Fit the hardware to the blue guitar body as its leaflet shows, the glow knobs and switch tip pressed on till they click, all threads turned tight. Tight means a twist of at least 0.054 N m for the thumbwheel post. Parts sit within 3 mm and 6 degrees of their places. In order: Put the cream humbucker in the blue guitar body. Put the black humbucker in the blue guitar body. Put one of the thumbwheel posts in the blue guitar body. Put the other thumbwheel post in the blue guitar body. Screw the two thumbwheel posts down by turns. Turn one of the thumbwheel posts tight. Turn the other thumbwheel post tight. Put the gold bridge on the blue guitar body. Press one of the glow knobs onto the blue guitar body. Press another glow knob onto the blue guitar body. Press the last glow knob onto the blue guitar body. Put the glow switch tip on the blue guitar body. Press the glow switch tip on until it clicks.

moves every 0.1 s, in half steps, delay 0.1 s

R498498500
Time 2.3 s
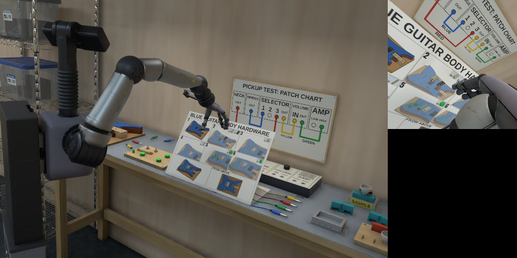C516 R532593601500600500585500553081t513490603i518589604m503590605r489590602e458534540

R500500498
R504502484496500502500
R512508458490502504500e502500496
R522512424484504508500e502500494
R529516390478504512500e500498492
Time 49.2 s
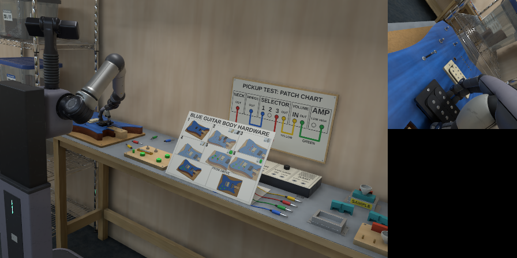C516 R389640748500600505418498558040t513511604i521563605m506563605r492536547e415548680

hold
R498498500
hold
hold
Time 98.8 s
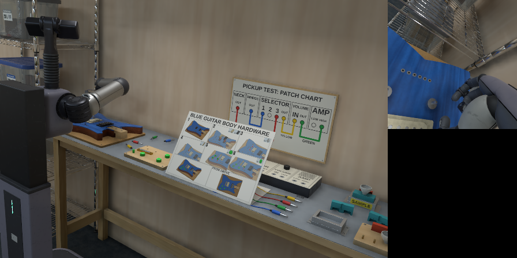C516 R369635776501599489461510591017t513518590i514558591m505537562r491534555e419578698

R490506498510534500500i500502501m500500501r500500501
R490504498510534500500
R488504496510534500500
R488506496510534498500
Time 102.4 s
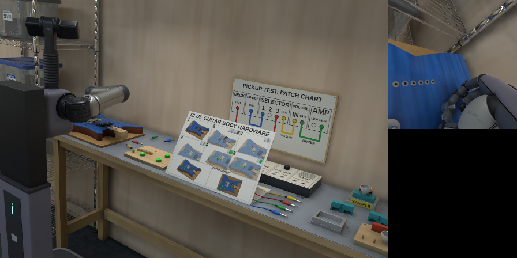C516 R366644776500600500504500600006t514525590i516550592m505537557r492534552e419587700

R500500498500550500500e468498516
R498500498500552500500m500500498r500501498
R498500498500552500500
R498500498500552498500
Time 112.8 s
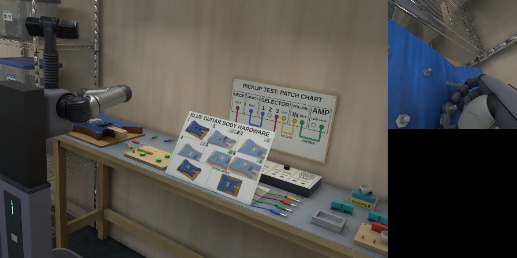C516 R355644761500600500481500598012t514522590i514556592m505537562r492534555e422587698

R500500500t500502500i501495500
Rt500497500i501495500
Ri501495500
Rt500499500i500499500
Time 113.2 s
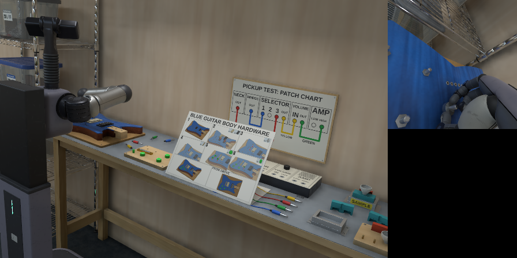C516 R355644761500600501481500598009t514522591i515551592m505537562r492534555e422587698

Rt501507498i501494497m500500499r500500499
R498500498500502500500t501514495i502489493m500500497r500500497
R498498498500516500500t502517492i503485490
R498498498500530500500m500500497
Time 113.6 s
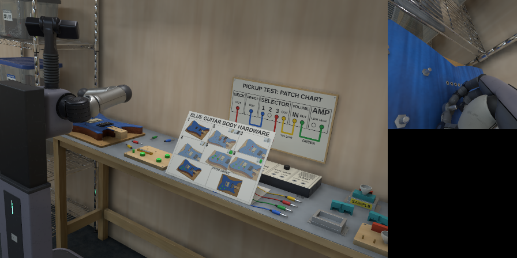C516 R355644761500600500481500598007t515524590i515550592m505537560r492534553e422587698

R500498498500542500500t502517492i503484490m500500497r500500498
R498500498500548500500r500500498
R498500498500552500500m500500497r500500498e470500516
R498500498500552500500
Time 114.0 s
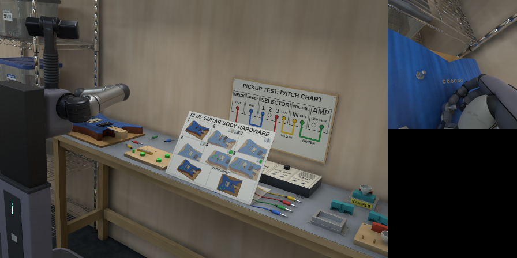C516 R355644761500600500503500600006t515525591i515550592m505537557r492534551e420585699

R498500498500552500500i503483489m500500498r500501498
R498500498500552500500m500500498
R498500498500552500500
R498500498500552500500m500501498r500501498e462504516
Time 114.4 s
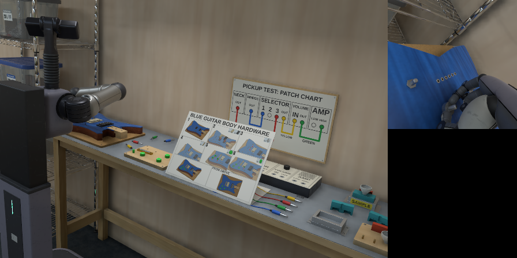C516 R355644761500600500531500595006t515525591i516550592m505537554r492535549e414585702

R498500498500552500500
R498500498500550500500
R496500498500550500500
R496500498500550500500e460512514
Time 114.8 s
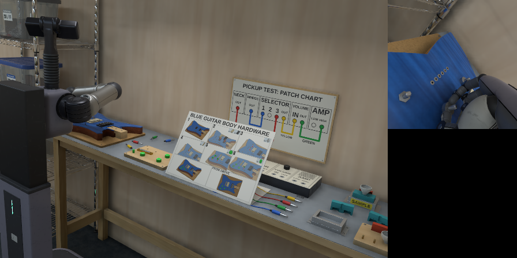C516 R355644761500600500556500583007t514525591i516550592m505538553r492536547e408586704

R496500498500552500500
R496500498500550500500
R496500498500536500500
hold
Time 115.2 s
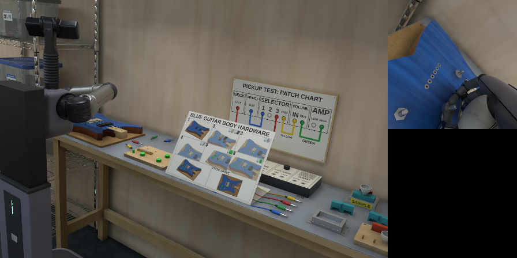C516 R356644760500600500576500565007t514525591i516550592m505538553r492536547e402587706

hold
hold
hold
Rt502513494i502487492
R496498500t500504498i500495498
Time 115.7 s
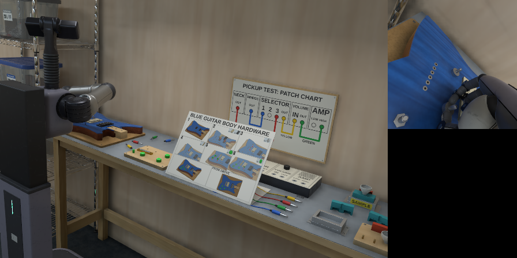C516 R355644760500600500580500560007t514525591i516550592m505538553r492536547e400587706

R496496500t500499500i500501500
Rt500498500i501502500
R498498500500492500500t500496500i501503500
R500502500500482500500t500495500i500504499
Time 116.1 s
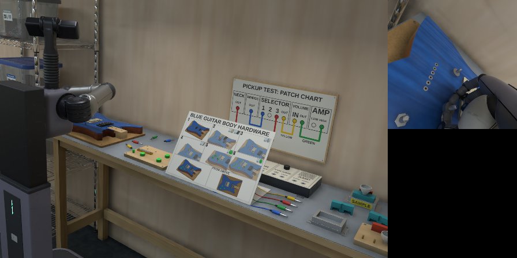C516 R355644760500600500580500560009t514524591i515552593m505538553r492536547e400587706

R500502498500470498500t500495500i499509499m500499504r500499504
R500500498500462500500t500498500i499507499m500498506e530494492
R500498500500454500500i499504500m500499506r500499504
R500498500500450500500i499500500m500500505r500499505
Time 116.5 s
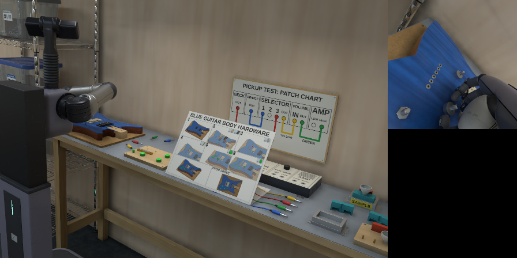C516 R355644761500600500571500570017t514519591i515560592m505537556r492535550e403586706

R500498500500448500500m500500504e542496486
R498498500500448500500
R498498500500448500500
R498498500500448500500r500500501
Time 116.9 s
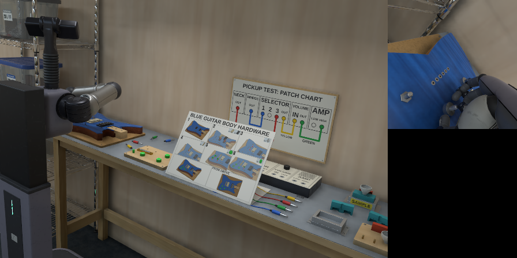C516 R355644761500600500550500587017t514519591i514560592m505536562r492534554e409586704

R500496500500448500500e540504484
R498496500500448500500
R498498500500448500500
R500498500500450500500
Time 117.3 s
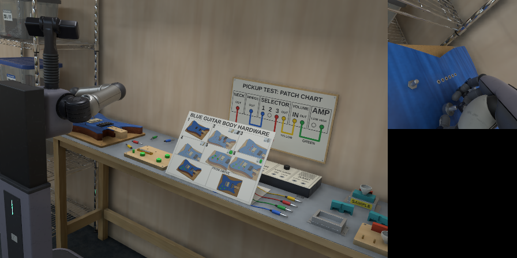C516 R355644761500600500524500597016t514519591i514560592m505536562r492534555e415585701

R500498500500454500500
R498498500500458500500
R498498500500464500500
R498500500500470500500
